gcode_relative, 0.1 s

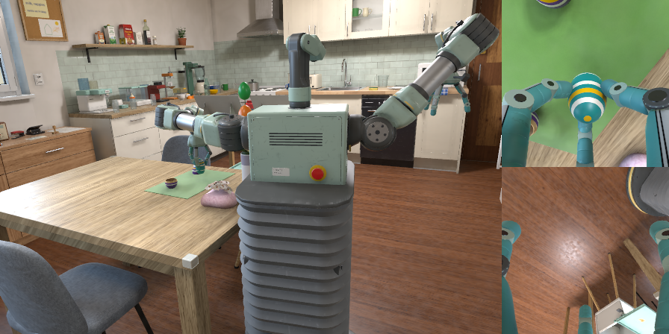R 424 -459 347, 0 0 -100, 0 100 0, 142, tips 0 -82 147, 71 41 147, -71 41 147. L 491 562 89, 2 1 -100, 67 -74 1, 37, tips 0 27 146, 20 -12 145, -24 -14 146. Base. Camera -1022 -160 552, 92 28 -29, 28 -96 -5

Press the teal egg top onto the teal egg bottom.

T1 G91 G1 X0.2 Y0.4 Z0.0
T2 G91 G1 X-17.8 Y15.1 Z4.4 A0.0 B0.0 C0.0 S21.8
